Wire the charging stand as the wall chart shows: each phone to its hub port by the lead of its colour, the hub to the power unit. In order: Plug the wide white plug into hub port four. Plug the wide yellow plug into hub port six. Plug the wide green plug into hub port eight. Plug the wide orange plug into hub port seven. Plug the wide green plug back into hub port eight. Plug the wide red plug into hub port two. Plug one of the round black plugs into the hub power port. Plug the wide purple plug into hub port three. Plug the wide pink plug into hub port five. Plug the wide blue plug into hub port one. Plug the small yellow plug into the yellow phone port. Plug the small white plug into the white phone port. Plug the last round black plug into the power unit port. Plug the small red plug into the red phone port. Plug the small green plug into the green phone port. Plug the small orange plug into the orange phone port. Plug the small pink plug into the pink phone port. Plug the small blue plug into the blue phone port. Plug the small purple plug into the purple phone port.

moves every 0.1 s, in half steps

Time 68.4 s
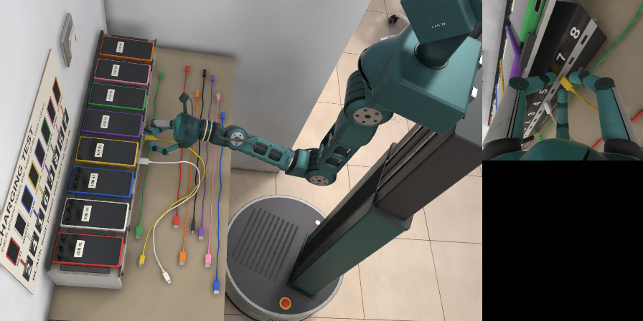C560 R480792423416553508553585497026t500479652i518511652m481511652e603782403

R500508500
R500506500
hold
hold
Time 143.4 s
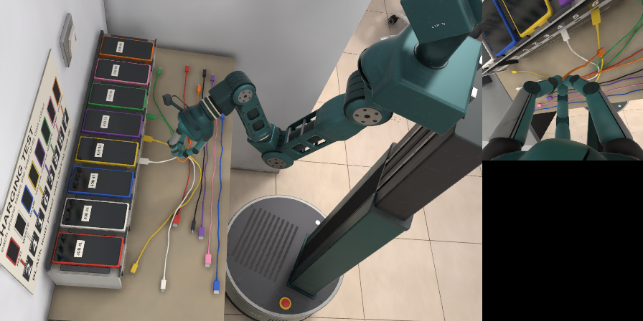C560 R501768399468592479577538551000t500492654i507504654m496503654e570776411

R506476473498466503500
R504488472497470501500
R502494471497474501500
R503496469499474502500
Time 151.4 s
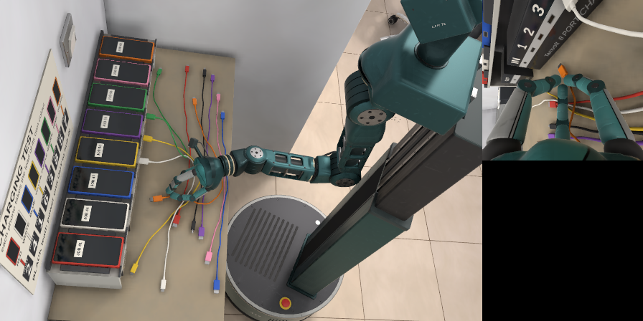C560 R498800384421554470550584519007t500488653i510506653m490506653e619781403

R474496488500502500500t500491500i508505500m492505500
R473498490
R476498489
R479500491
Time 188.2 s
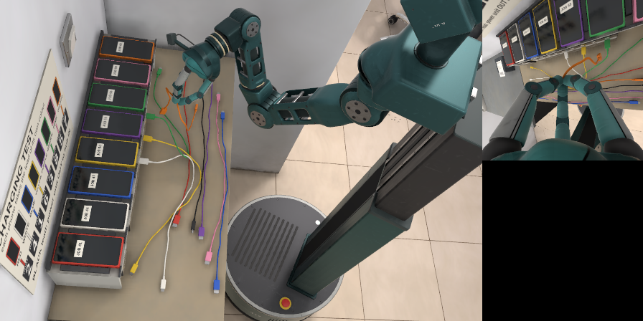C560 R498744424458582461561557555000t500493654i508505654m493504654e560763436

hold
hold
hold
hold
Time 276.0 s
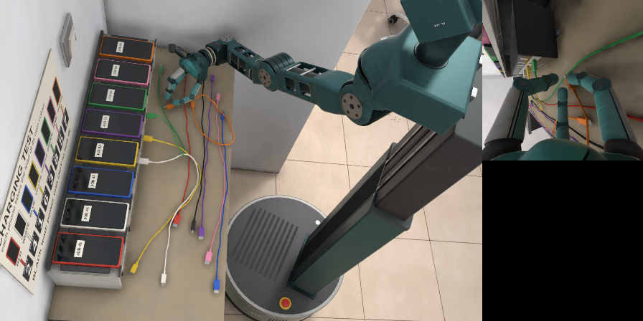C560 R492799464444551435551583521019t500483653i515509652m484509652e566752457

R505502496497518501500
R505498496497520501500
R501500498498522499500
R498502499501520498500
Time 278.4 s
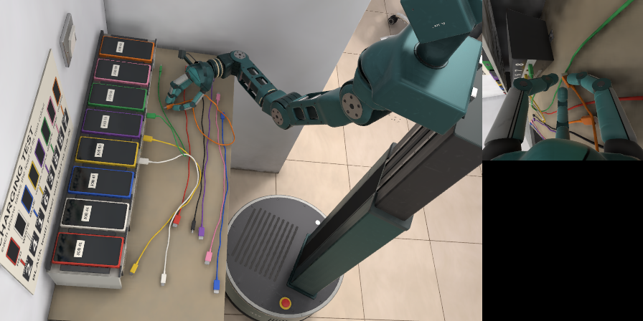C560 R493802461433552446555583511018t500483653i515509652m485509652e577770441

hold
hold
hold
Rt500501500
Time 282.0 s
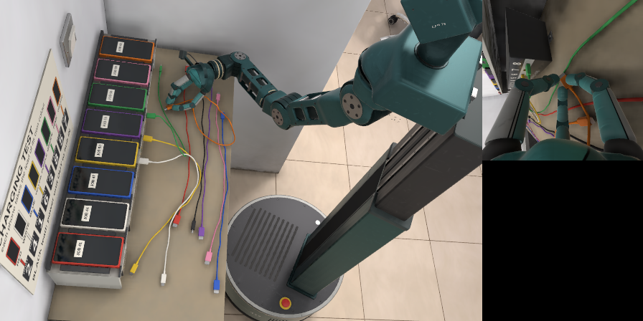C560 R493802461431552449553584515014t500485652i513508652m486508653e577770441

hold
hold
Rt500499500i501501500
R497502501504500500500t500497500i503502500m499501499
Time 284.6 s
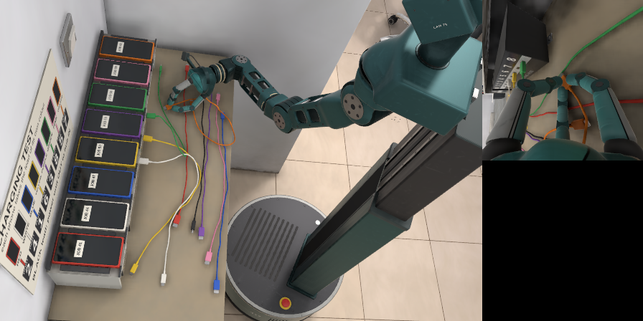C560 R493804462427553457545585527009t500493648i513508652m487508652e579771439

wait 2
Rt500501500
hold
R498512499
R498508499i482490490m518490490
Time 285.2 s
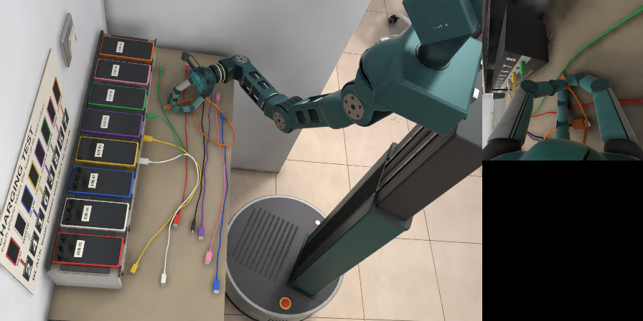C560 R493804462427553457546585527005t500498646i513508652m487508652e579771439

R498502499
R498496499
R498492499
R498486499
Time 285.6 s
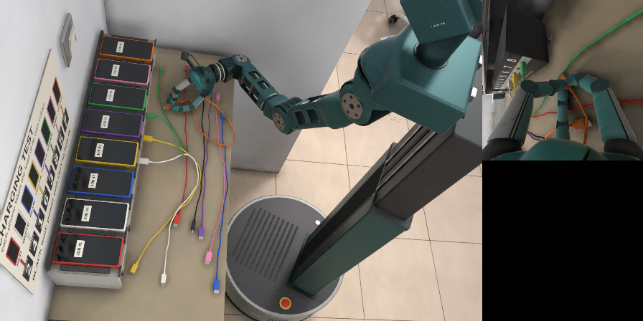C560 R493803462428554457546584527005t500498646i513508652m487508652e579772438

R501472498
R501462498
R500474500
hold
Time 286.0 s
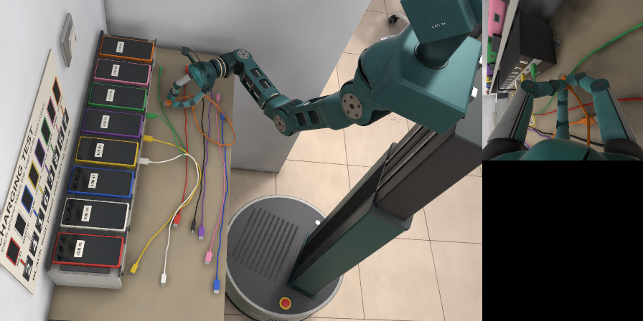C560 R493797461428554457546584527005t500498646i513508652m487508652e580772437

hold
R500500500
R501490498502502501500
R503476492502506501500
R506462480502510501500
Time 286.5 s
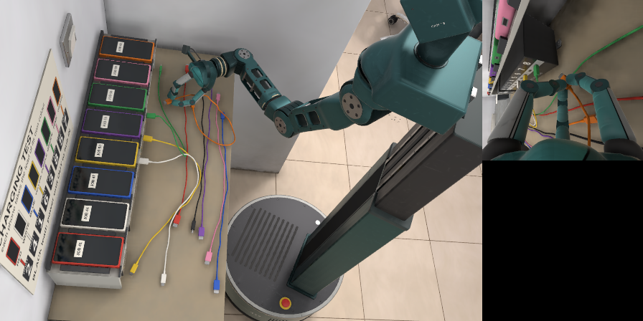C560 R493795461427554459547584527005t500498646i513508652m487508652e581773435

R506450466503516502500
R504450443502520504500
R498458415502524504500
R492470405502528501500
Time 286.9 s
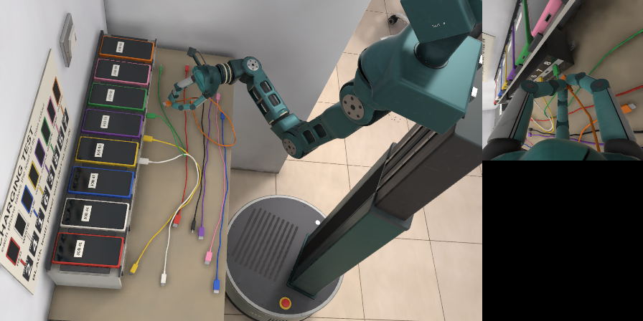C560 R493785450421554471549584522005t500498646i513508652m487508652e589780420

R490484413502532501500
R489498429502536501500
R490512449502536501500
R493518467504534500500
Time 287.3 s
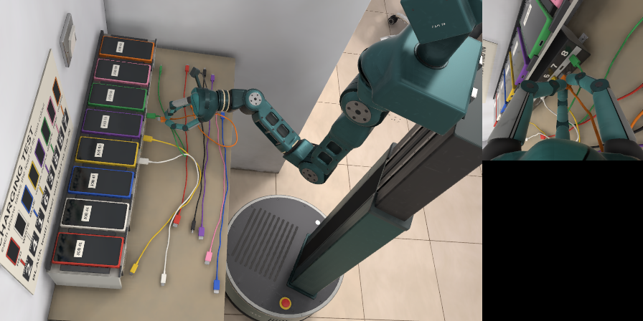C560 R491784434416554492554584510005t500498646i513508652m487508652e602782404

R496524476504528500500
R490524486504520500500
R474526495
R471522500
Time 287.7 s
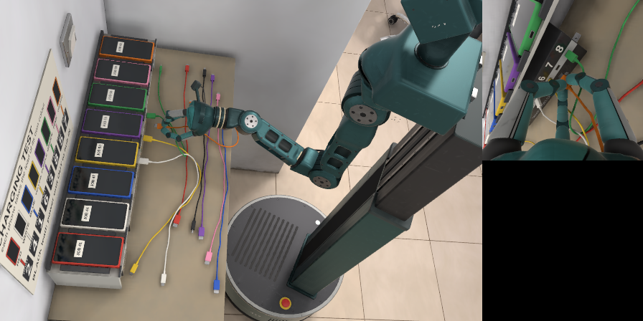C560 R488790431416554507555584505005t500498646i513508652m487508652e606782402

R483512501
hold
hold
hold
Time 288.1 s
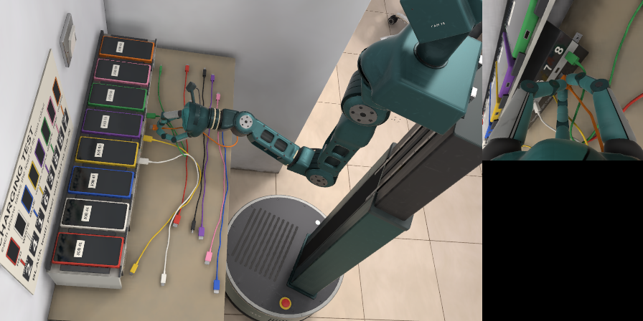C560 R486791432416554506555584505005t500498646i513508652m487508652e604782403

hold
hold
R491500499504500500500
R485500497512500500500
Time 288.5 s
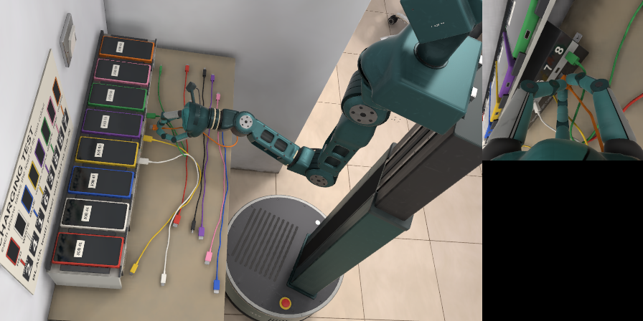C560 R486791431416554507555584506005t500498646i513508652m487508652e604782403

R485500497
R488500500
R490500501
R493500500
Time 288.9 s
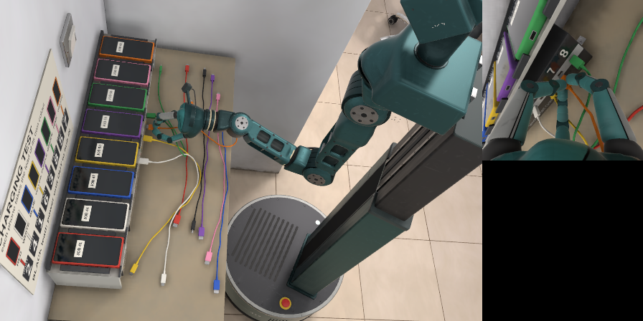C560 R483791431416554509555583509005t500498646i513508652m487508652e602782404

R494500498
R494500498
R494500501
R494500501
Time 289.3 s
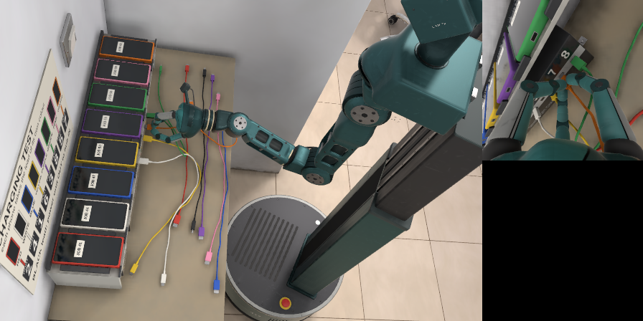C560 R482791431416554509555583509005t500498646i513508652m487508652e601782404

hold
R496500500
hold
R496500500
hold
R493500500
hold
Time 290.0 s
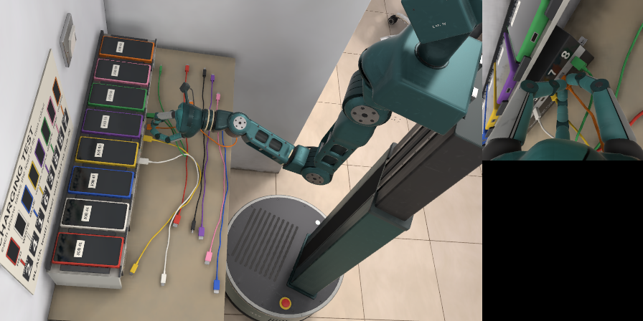C560 R482791431416554509555583509005t500498646i513508652m487508652e601782404

R491500499
R488500500
hold
R488502500
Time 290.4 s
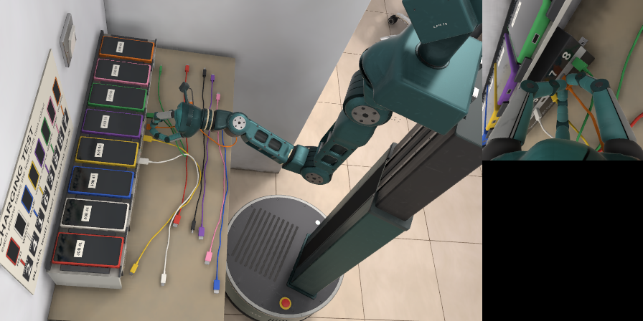C560 R481791431416554509555583509005t500498646i513508652m487507652e600782404

hold
hold
hold
R488500500
R486502500
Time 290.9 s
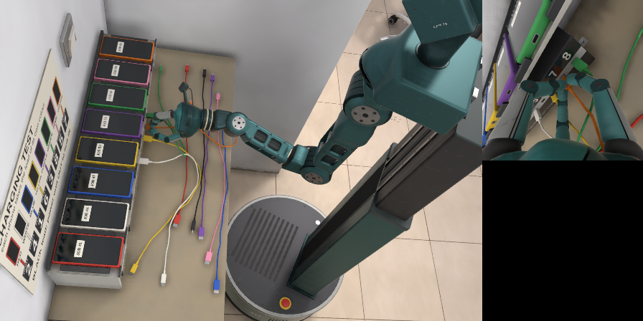C560 R481791431416554509555583509005t500498646i513508652m487508652e600782404

R484502499
R483502501
R481502500
R481502500
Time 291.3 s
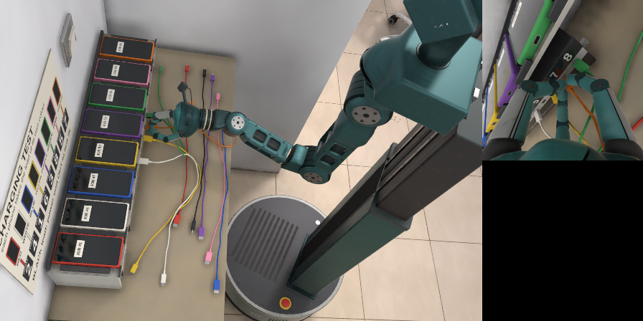C560 R480791431416554509555583509003t500498646i512507652m488507652e599782405

hold
R490500501
hold
Ri484491490m515491491
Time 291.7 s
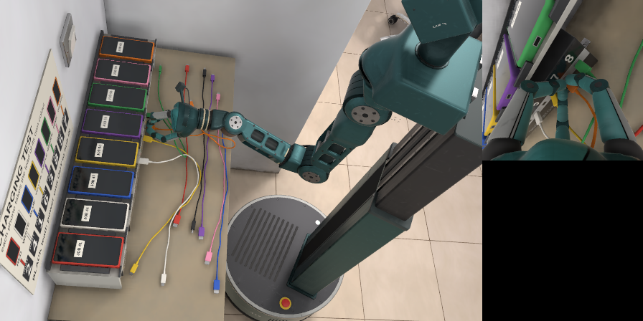C560 R479791431416554509555583509003t500498646i512507652m488507651e598782405

R497500501
R503500499t500499501i484491491
Rm514492492
hold
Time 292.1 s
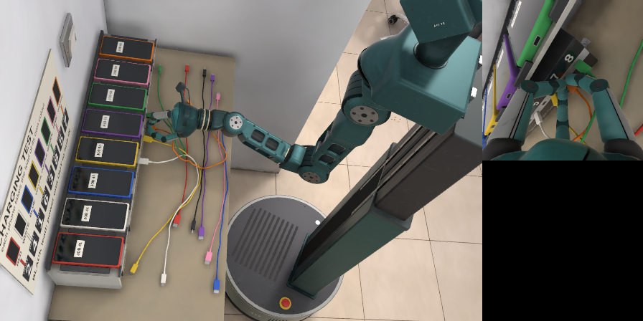C560 R479791431416554509555583509003t500498647i512507652m489507651e599782405

Ri485491491
Rt500499501i486492492m512493493
Rt500498501i487493492
Ri488493493m511494494
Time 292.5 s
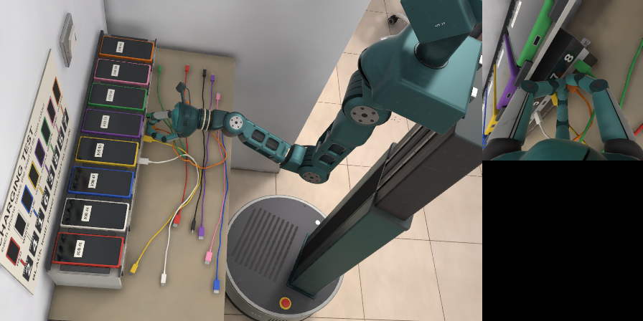C560 R479791431416554509555583509004t500497647i512507652m489507652e599782405

Rt500497501i489493493m510494494
Ri489494494m510494495
hold
Rt500501500i487493493m511493494
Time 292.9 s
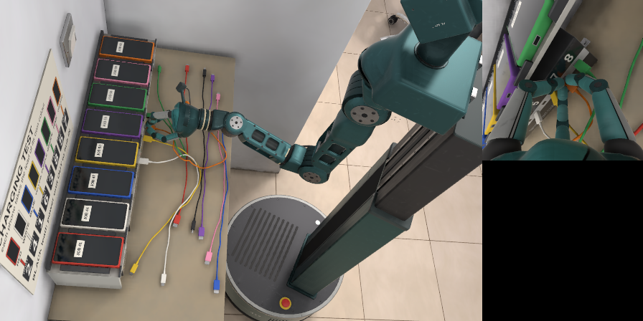C560 R479791431416554509555583509006t500494648i512507653m489507652e599782405

Rt500502499i486492492m512493493
hold
Ri487493492
Rt500499501i488493493m511494494
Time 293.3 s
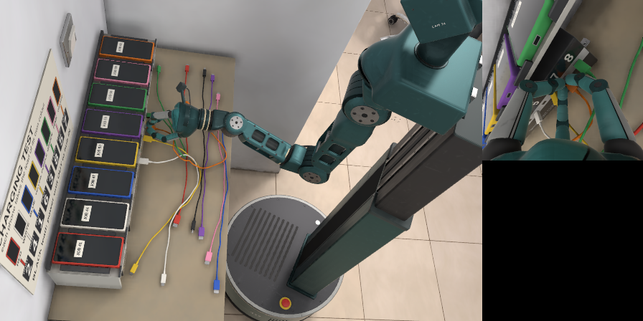C560 R479791431416554509555583509005t500496648i513507653m489506652e599782405

hold
hold
Rm510494494
Rt500499500i489494494m509495495
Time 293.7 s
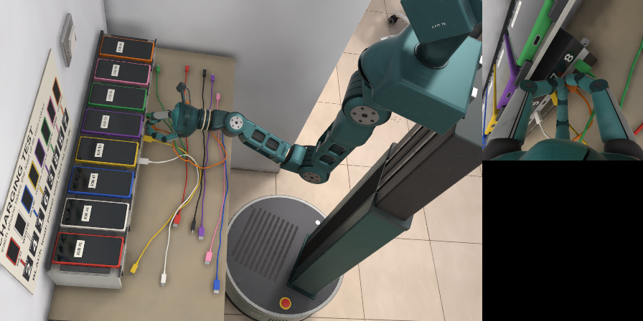C560 R479791431416554509555583509005t500495649i513507653m489506652e599782405

Ri490494494
Rm508495495
Rm509495495
Rt500501500i488493493m510494494
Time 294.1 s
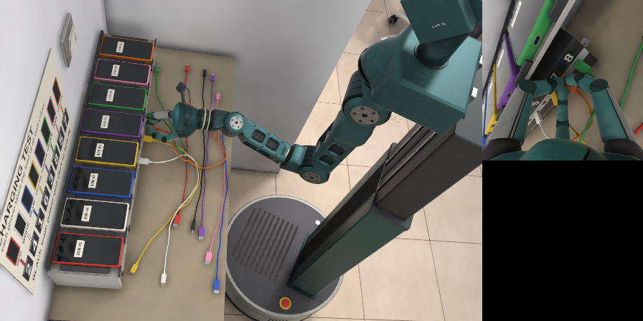C560 R479791431416554509555583509006t500494649i513507653m489506652e599782405

Rt500502499i487493492m511493493
hold
hold
Ri488493493m511494494
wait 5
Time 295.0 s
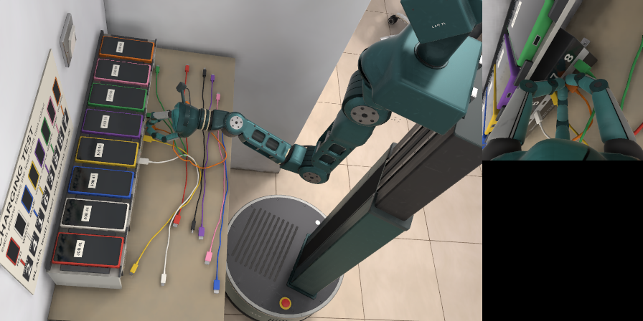C560 R479791431416554509555583509005t500495648i513507652m489506652e599782405

hold
hold
R497498501
hold
R496496500
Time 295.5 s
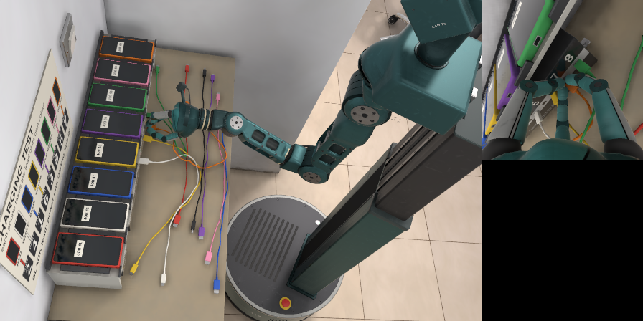C560 R479791431416554509555583509005t500495648i512507652m489507652e599782405

R496496500
Rt500499500
hold
hold
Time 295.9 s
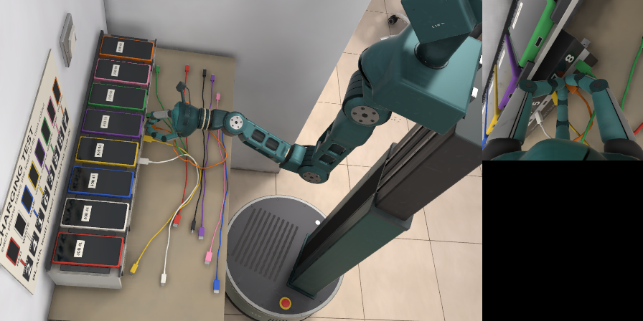C560 R479791431416554509555583509005t500495648i512507652m489506652e598782405

Rt500501500i486492492m512493493
R496496500t500503499i485491491m513492492
hold
R496496500t500501499
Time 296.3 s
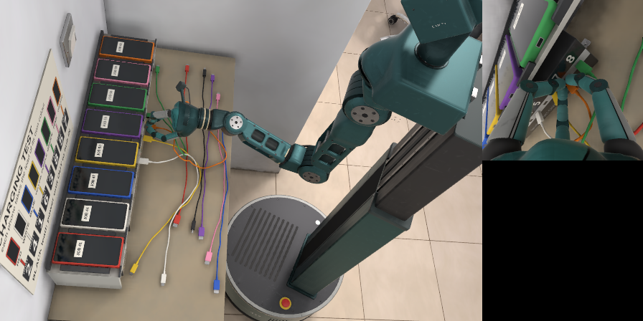C560 R479790431416554509555583509004t500497647i512507652m489506652e598782405

Rt500499500i486492492m512493493
Ri487493492m511493493
Rt500499501i487493493
Ri486492492m512493493
Rt500501500i485492491m513492492
R496498500
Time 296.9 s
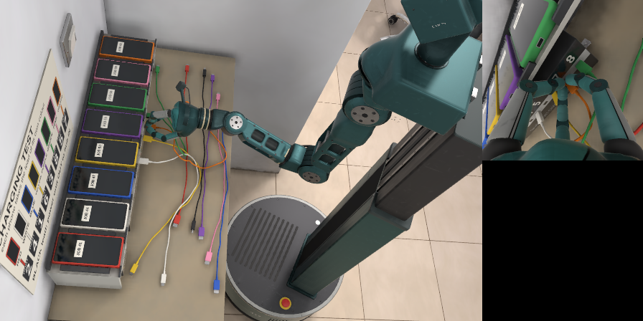C560 R479790431416554509555583509005t500495648i512507652m489506652e598782405

R494498498i487492492m512493493
R493498500t500499500m511493493
R491498499i488493493m511494494
Rm510494494
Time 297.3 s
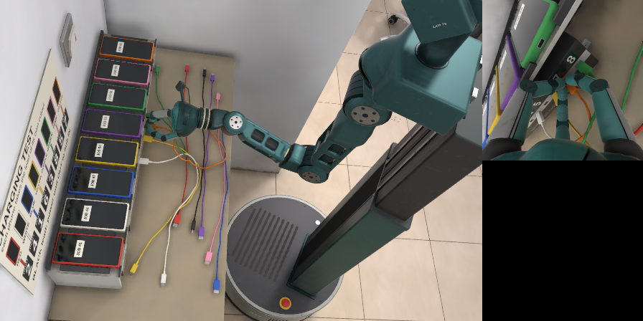C560 R479790431416554509555583509005t500495648i513507652m489506652e598782405

Rm511494494
Rt500501500i486492492m512493493
Rt500502499i485492491m513493492
hold
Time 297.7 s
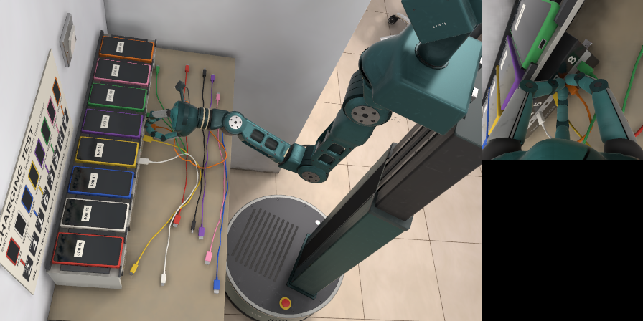C560 R479790431416554509555583509004t500496647i513507652m489506652e598782405

R496500500t500498501i489494494m509495495
R498500499t500491504i497498498m502499499
Rt500487505i502501500m497502501
Rt500489504i503502500m496503501
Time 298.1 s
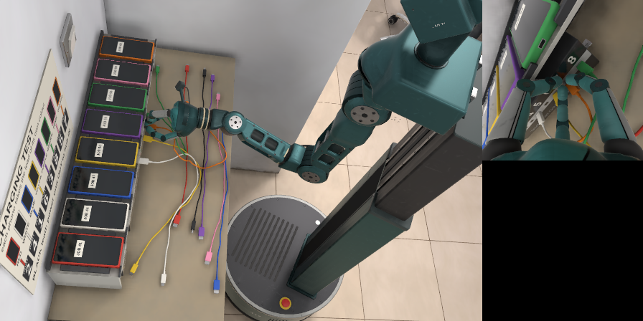C560 R479790431416554509555583509009t500490650i513507652m488507652e598782405

R500500500t500491503m495503501
R498500499t500491503m495503501
Rt500490504
Rt500490504m497502501
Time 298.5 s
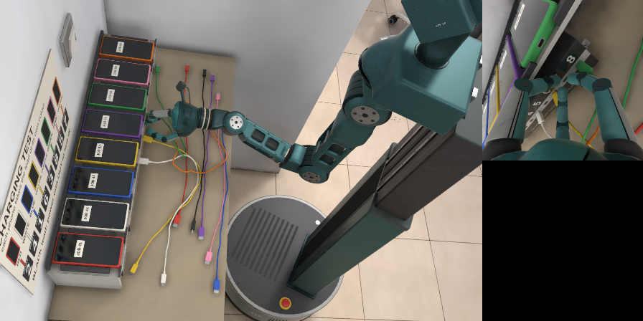C560 R479790431416554509555583509016t500487650i516509653m485509652e598782405

Rt500489504
Rt500489504
R498498499t500488505
R503498499t500488505
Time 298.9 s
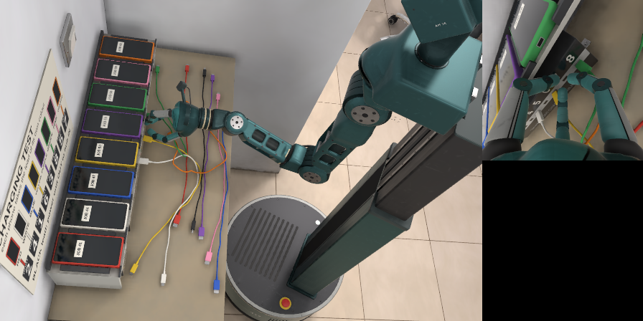C560 R480790431416554509555583509019t500485651i516509653m483510653e599782405

R510498499t500488505m501500500
R518498502t500488504
R522504502
R523508501t500498501m501499500
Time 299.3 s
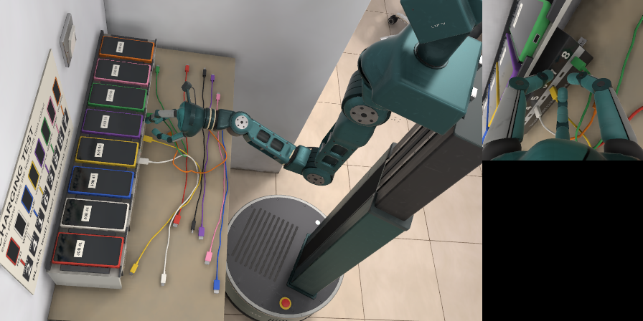C560 R483790431416554509555583509026t500473656i516509653m484509653e602782404

R519514500t500507498
R512516500t500509497
R504514500
R502508501
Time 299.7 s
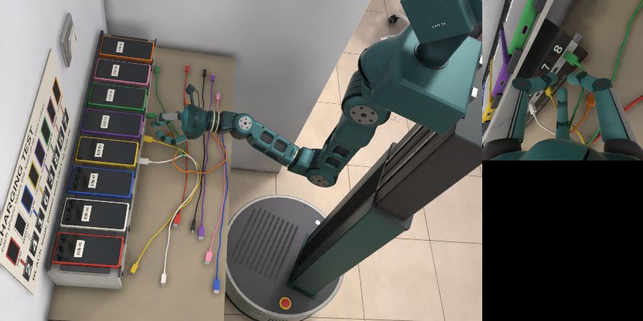C560 R486793431416554509555583509020t500481653i516509653m485509653e604782403

hold
R500502500t500501500
hold
hold
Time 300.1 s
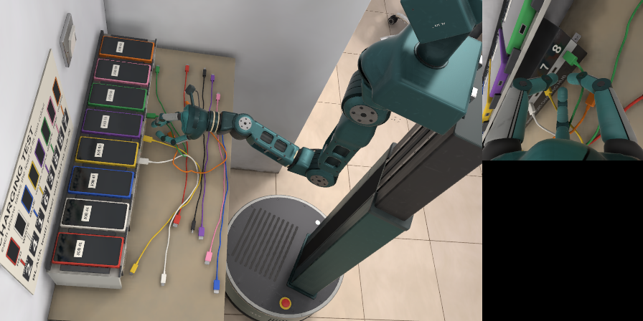C560 R486793432416554509555583509019t500482653i516509653m485509653e604782403

R512484500t500498500i502501500m498501500
R523470501t500497500i503502500m497502500
R525476502498492492500
R523490505496484481500
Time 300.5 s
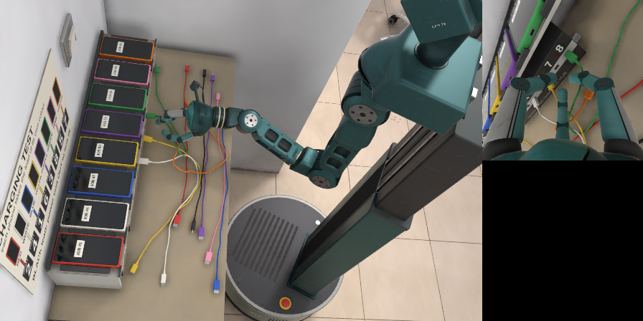C560 R490789432418557505558581510025t500480653i518511653m482510653e606782402

R521498509495480475500
R521500509495480475500
R521498509494480477500
R522496507494480477500
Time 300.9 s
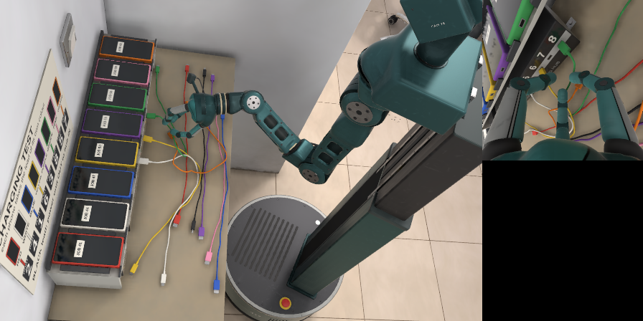C560 R495789433430571491569571517026t500479653i519511653m481511653e600782405

R522498507495480475500
R519500507496482476500
R513500506497488486500
R504500500499496494500
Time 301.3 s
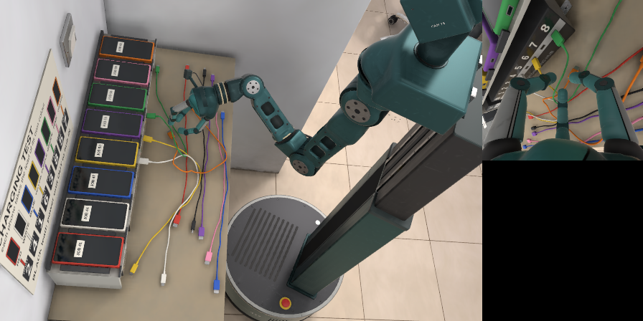C560 R499789434441579483575562522026t500479653i519511653m481511653e594782410

R501500498
hold
hold
hold
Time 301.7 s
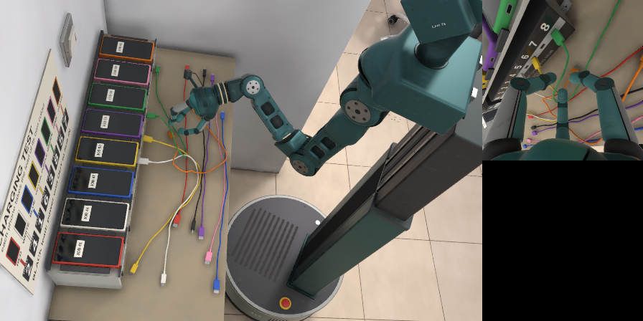C560 R499789434441579483576561522026t500479653i519511653m481511653e594782410

R496506500502498494500
R492512497504496486500
R489516495505496482500
R489516495505496482500
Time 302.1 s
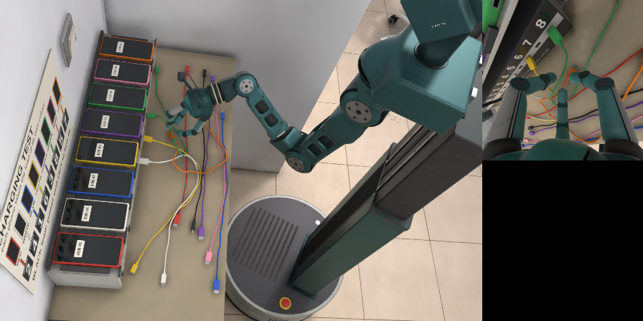C560 R497792433450585484581553526026t500479653i519511653m481511653e590781412

R489520495
R489522495502498497500
R489522495
R489518498500500500500
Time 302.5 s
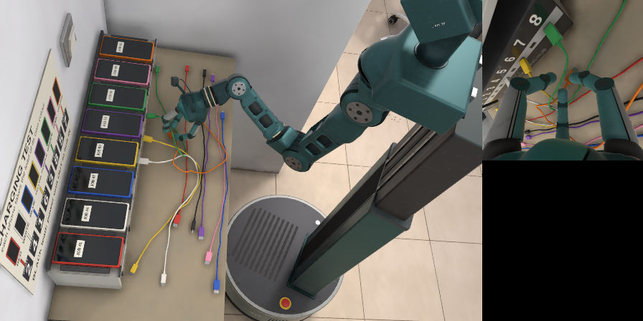C560 R495797432453587484582550528026t500479653i519511653m481511653e588781413

R492512497
R494506498
R498504499
hold
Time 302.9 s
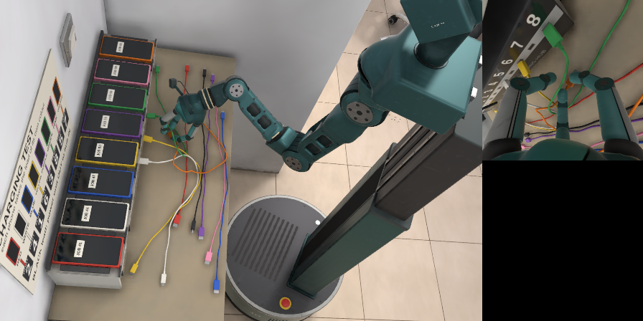C560 R494798432453587484582550527026t500479653i519511653m481511653e588781413

hold
hold
Rt500506500i495497500m505497500
hold
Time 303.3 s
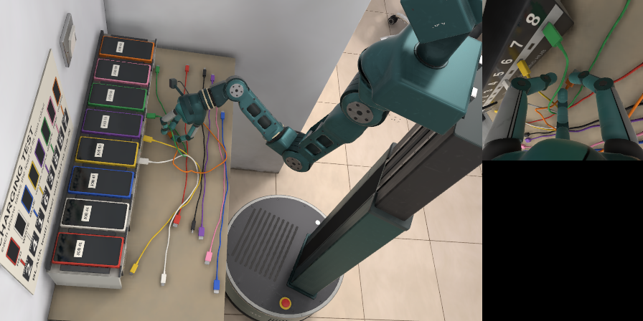C560 R494798432453587484582550527021t500482653i517510653m483510653e588781413

Rt500506500m505497500
Rt500506500i495497500m506497500
Rt500506500i495497500m505497500
Rt500506500i495497500m506497500
